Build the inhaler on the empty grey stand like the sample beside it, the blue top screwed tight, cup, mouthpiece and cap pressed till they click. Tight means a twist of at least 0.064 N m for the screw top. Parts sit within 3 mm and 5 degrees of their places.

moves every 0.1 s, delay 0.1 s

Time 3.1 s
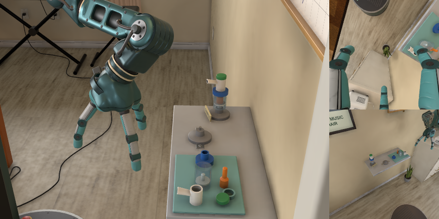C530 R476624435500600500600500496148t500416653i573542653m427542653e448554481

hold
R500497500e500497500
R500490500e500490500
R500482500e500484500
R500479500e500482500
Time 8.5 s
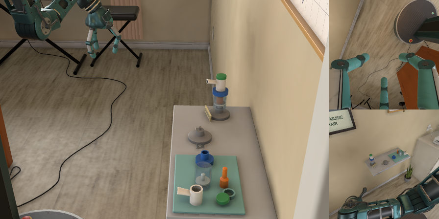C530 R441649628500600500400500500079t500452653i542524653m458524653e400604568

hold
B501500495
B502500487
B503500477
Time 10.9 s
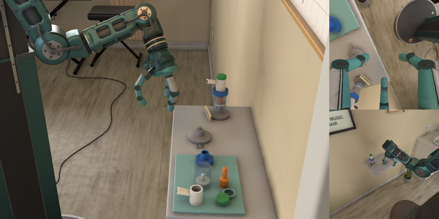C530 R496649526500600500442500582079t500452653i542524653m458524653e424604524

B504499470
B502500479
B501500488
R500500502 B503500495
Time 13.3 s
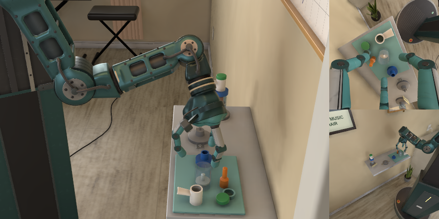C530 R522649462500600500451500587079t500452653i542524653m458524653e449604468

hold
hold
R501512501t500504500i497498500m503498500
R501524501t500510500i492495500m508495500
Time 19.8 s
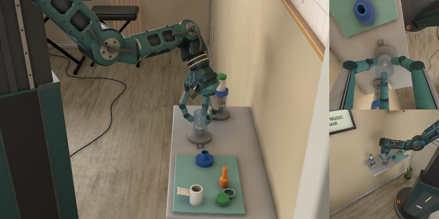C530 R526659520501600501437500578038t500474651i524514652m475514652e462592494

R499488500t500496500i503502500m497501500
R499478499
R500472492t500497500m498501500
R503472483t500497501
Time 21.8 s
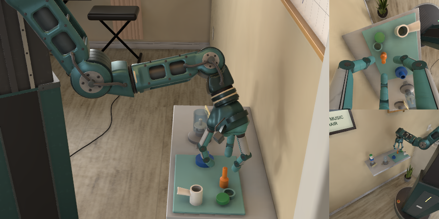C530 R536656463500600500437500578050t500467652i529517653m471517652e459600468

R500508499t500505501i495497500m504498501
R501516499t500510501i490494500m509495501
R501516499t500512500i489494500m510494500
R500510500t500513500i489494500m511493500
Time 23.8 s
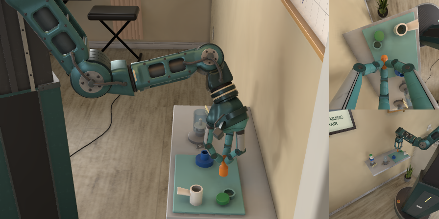C530 R535652465500600500436500577006t500489652i510506652m489506652e459600469

R493473541500496500500
R492478547499496501500
R492482548499496501500
R492486548500496500500
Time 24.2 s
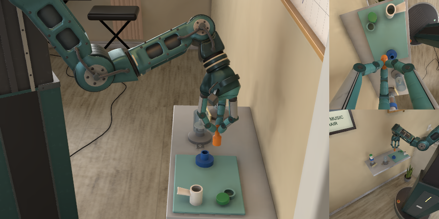C530 R532641485500600499431501572006t500489652i510506652m489506652e459599477

R492488549500496500500
R491491550500496501500
R491494550500496501500
R492499547500497500500
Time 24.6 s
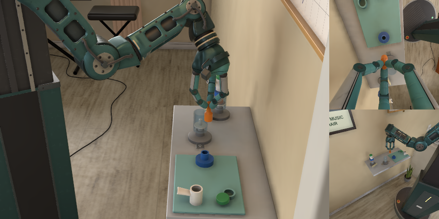C530 R528637504500600498427501569006t500489652i510506652m489506652e460597485

R493504542501497500500
R494512528
R497518515500498500500
R499519506500499500500
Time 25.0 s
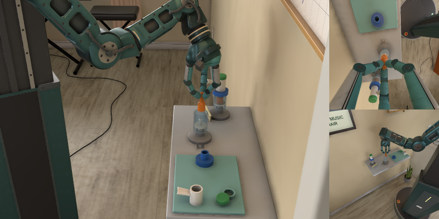C530 R526640519500600498425501566006t500489652i510506652m489506652e460594493

R500516501
R500509499
hold
R500500500
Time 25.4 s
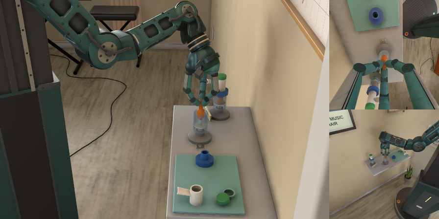C530 R526645520500600498424501565006t500489652i510506652m489506652e460594493

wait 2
R500503500
R500506500
R500508500
R500509500
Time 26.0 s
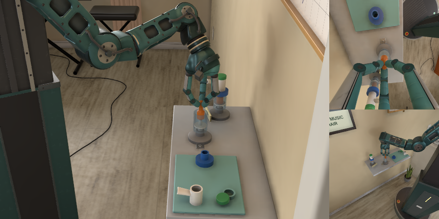C530 R526647520500600498424501565006t500489652i510506652m489506652e460594493

R500510500
R500510500
R500508500
R500506499
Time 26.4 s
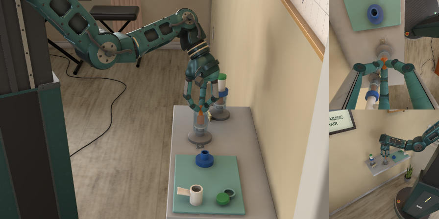C530 R526651520500600498424501565006t500489652i510506652m489506652e460594493

hold
R500501500
hold
hold
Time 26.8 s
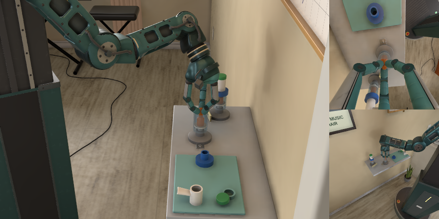C530 R526652520500600498424501565006t500489652i510506652m489506652e460594493

Rt500508496i490495494m510494494
Rt500503499i496498499m503498499
Rt500499500i501500500m499500500
R500500500t500499500i501501500m499501500
R500499500t500498500i502501500m499501500
R500496500t500498500i502501500m498501500
R500488500500499500500t500494500i505503500m495503500
R500479498500498500500t500488500i509505500m491505500
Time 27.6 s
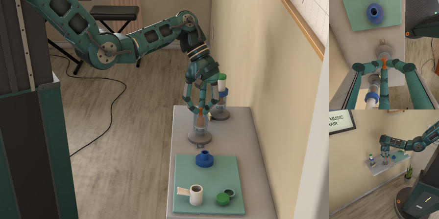C530 R526651520500600498424501565012t500486652i513507653m487508652e459594493

R499475491500493500500t500484500i513508500m487508500
R499475482500489500500t500486500i512507500m489507500
R500482470500486500500
R500493460501484501500
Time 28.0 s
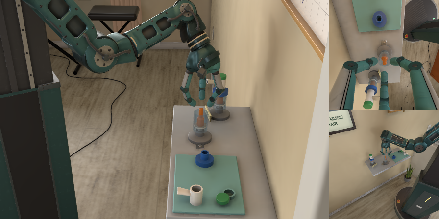C530 R526641515500600498417501556043t500470652i525515652m474515652e457598488

R500505456501483501500
R500515457500482500500
R500524461500482500500
R500530467500483500500
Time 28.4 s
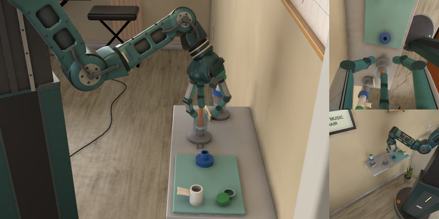C530 R526643499500600499407500536048t500468652i528516652m472516652e452602478

R500533477500485499500
R500534486500487499500
R500527493500490500500
R500518497500494500500
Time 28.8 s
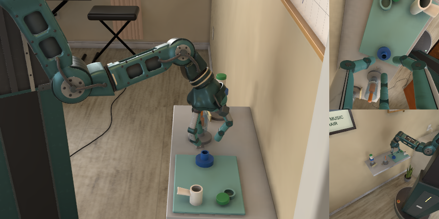C530 R526657488500600500401500514048t500468652i528516652m472516652e446605471

R500508500
hold
hold
hold
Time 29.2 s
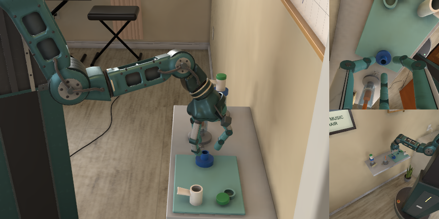C530 R526661488500600500400500508048t500468652i528516652m472516652e445606471

R501509500t500505500i495497500m505497500
R502518499t500511500i490494500m509495500
R502518499t500512500i490494500m510494500
R501512500t500512500i489494500m510494500
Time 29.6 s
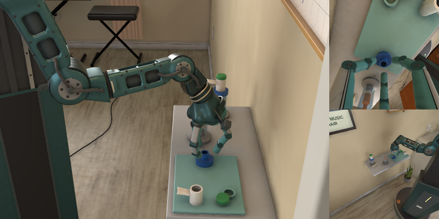C530 R526665487500600499400500508039t500472652i524514653m476514652e445606471

Rt500502499i497498499m503498499
Rt500506497i491495496m509495496
R500500500t500501500i497498500m501500500
Rt500505499i494496498m506496498
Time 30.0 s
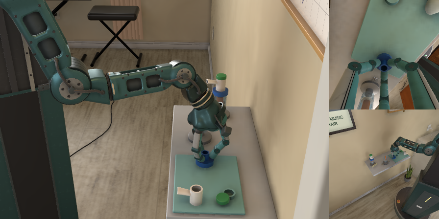C530 R526668487500600499400500508020t500481652i515509652m484509652e445606471

R500500500t500510496i488493494m512493494
Rt500512494i485492491m515491491
Rt500511495m515492492
hold
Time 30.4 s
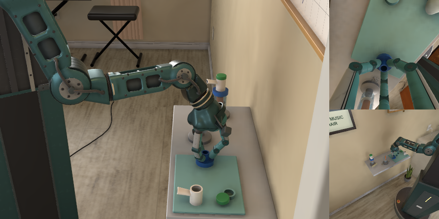C530 R526668487500600499400500508016t500483651i513508652m485509652e445606471

R500498500
R500488500500499500500i487493493
R500475503500497500500
R499463512501493500500
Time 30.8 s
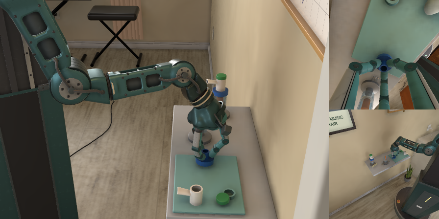C530 R526666487500600499400500508016t500483652i513508651m485509652e445606471

R499457523501488500500
R499458534500485500500
R499464542500485501500t500513494i485491491m517490491
R499472547500486501500
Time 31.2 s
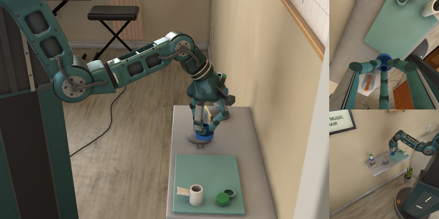C530 R526649497501600500400501492016t500483652i513508651m485509652e447605473

R499479548501486501500
R499491541501488500500
R499503530501491500500
R499512516500494500500
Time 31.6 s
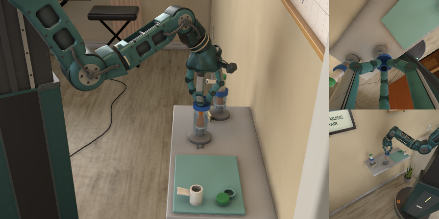C530 R525641516500600500404500472016t500484652i513508651m485509652e453602481

R500515506
R500510501
R500504499501500500500
hold
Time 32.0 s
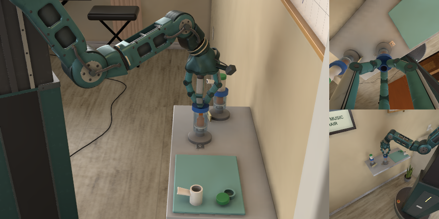C530 R525646520500600500406500467016t500484652i513508651m485509652e453601482

hold
R501502499501500500500
R501504499502500500500
R501506499502500500500
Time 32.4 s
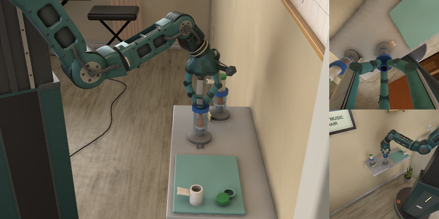C530 R525646520500600501406500467016t500484652i513508651m485509652e453601482

R500507500
R500507500
R500505500500501500500
R500503500498505500500
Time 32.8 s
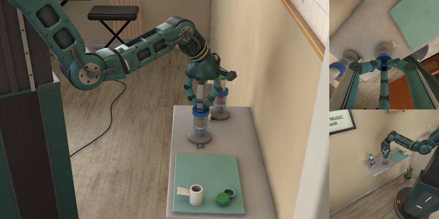C530 R526649520500600503406501467016t500484652i513508651m485509652e452602481

R500501500496513500500i485493492m517490490
R499501500497528500500i485493492
R499501500499543500500i485493492
R500501500500550500500i485493492m517489489
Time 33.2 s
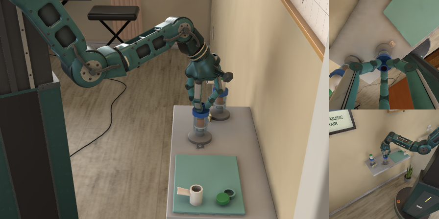C530 R526649520500600500401500488016t500484652i513507651m485509652e453601484

R500501500500551500500i485493492
R500501500499551500500i485493492m517490490
R501501500499551500500i485493492
R501501500500551500500i485493492
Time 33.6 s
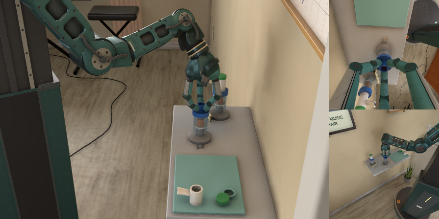C530 R525650520500600500425500566016t500484651i513508651m485509652e460594493

R501500500500551500500i485493492
R501500500500551501500i485493492
R502501499500549501500i485493492m517489490
R502500499500540500500i484493492
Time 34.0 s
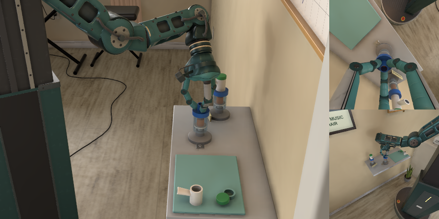C530 R525650520500600500481500598016t500484651i513508651m485509652e469585499

R501500499500530500500i484493492
R501500499501516500500i484493491
R501500498501505500500i484493491
Ri483493491
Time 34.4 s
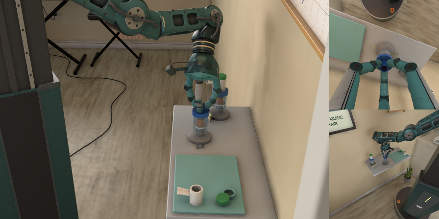C530 R525650520500600499526501597016t500484651i514508652m485509652e477577502

R501500499i483493491
Ri483493491
Ri483493491
R500500499500500500500i483494491
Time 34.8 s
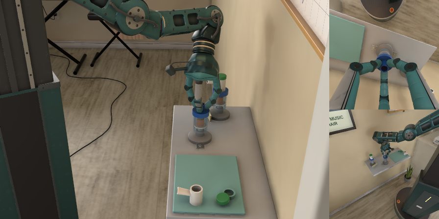C530 R525650520500600499526501596016t500484651i514508652m485509652e477576502

Ri483494491
Ri483494491
Ri483494491
Rt500510496i485495493m515491492
R501500499501499500500t500504498i494498497m507496497
R502501499501498500500t500499500i501500500m499500500
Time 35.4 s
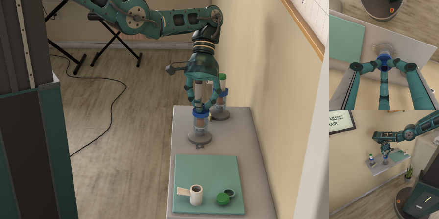C530 R525649520500600499527501596016t500484652i514508652m485509652e477576502

R502501499501497500500
R501501499501497500500t500498500i501501500m498501500
R501501499501493500500t500498500i501500500m498501500
R501501500501488500500t500496500i502501500m497502500
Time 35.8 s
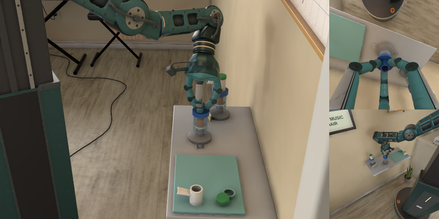C530 R525650520500600499523501597021t500482652i517510652m483510652e477576502

R500500501501472500500i502501499
R499500501500455500500m499501500
R499500500500447500500
R499500500500445500500t500498500i501501500
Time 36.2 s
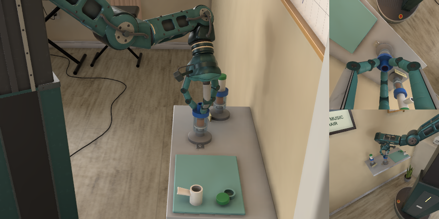C530 R526650520500600500474500597027t500479652i519511652m481511652e470584499

R499500499500444500500m499500500
R500500499500444500500t500498501i501501501
R500500499500444500500
R500500500500444499500
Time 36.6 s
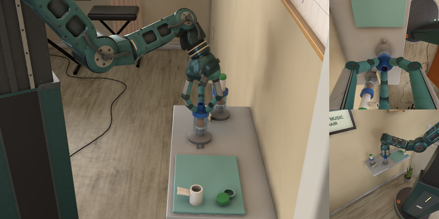C530 R526650520499600500407499537030t500477652i520512652m480512652e456598489

R500501499501445499500
R500500499501447500500
R500500499500464499500
R501500499500485499500
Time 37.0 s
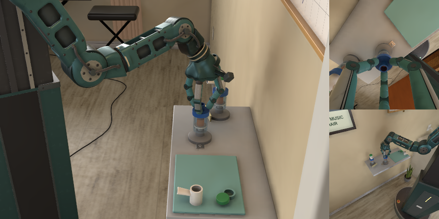C530 R526649520500600500404500471030t500477653i520512653m480512652e453601483

hold
hold
R499500500500501500500t500502500i498499500m501500500
R499500500500502500500t500505500i495497500m504498500
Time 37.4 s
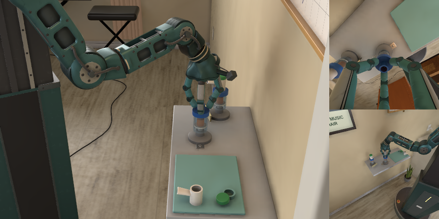C530 R526650520500600500406500465030t500477653i520512653m480512652e452601482

R499500500500503501500t500505500
R500500500500503501500t500505500i495497500m504498500
R501500500500507500500t500505500i496498500m504498500
R500500500500515500500t500501500i499499500m501500500
